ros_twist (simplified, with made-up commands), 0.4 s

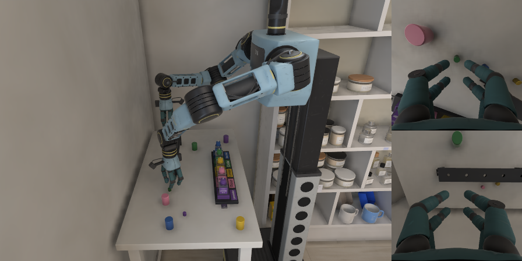R 494 -241 166, 0 0 -100, 3 100 0, 26, tips 18 -21 131, 19 21 131, -19 20 131, -19 -20 131. L 467 83 42, 0 0 -100, 49 -87 -1, 25, tips 19 21 131, 19 -20 131, -19 -20 131, -19 20 131. Base. Camera 373 977 741, -1 -89 -46, -100 4 -4

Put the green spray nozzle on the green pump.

right_twist: {linear: {x: 0.000, y: 0.000, z: 0.000}, angular: {x: 0.00, y: 0.00, z: 0.00}}
right_gripper: {position: 0.025}
right_thumb: {thumb_x: 0.000, thumb_y: 0.000, thumb_z: 0.000}
right_index: {index_x: 0.000, index_y: 0.000, index_z: 0.000}
right_middle: {middle_x: 0.000, middle_y: 0.000, middle_z: 0.000}
right_ring: {ring_x: 0.000, ring_y: 0.000, ring_z: 0.000}
left_twist: {linear: {x: -0.005, y: -0.001, z: -0.032}, angular: {x: -0.02, y: 0.00, z: 0.02}}
left_gripper: {position: 0.019}
left_thumb: {thumb_x: 0.000, thumb_y: -0.013, thumb_z: 0.000}
left_index: {index_x: 0.000, index_y: 0.013, index_z: 0.000}
left_middle: {middle_x: 0.000, middle_y: 0.013, middle_z: 0.000}
left_ring: {ring_x: 0.000, ring_y: -0.013, ring_z: 0.000}
cmd_vel: {linear: {x: 0.000, y: 0.000}, angular: {z: 0.000}}
